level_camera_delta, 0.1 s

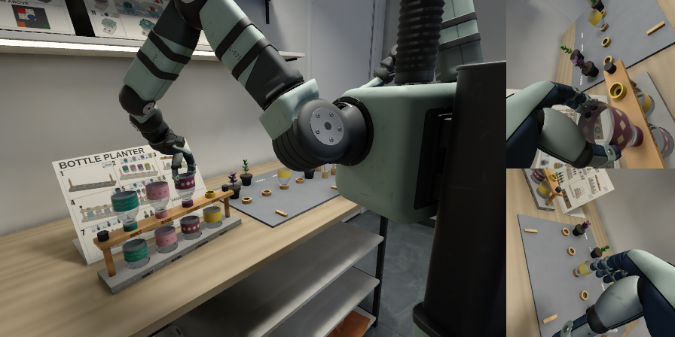R 371 85 902, 0 100 1, -96 -1 28, 81, tips 13 -10 103, 18 89 104, 3 90 105, -11 90 102. L -205 217 691, -2 100 0, -35 0 -94, 49, tips 13 -8 104, 19 -70 105, 5 -70 105, -9 -36 47. Base. Camera 1218, -2 28 96, 100 5 0

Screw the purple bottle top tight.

R500500500 L499501499499554499485t498485498i500507499m500510498r500500500 B500500500
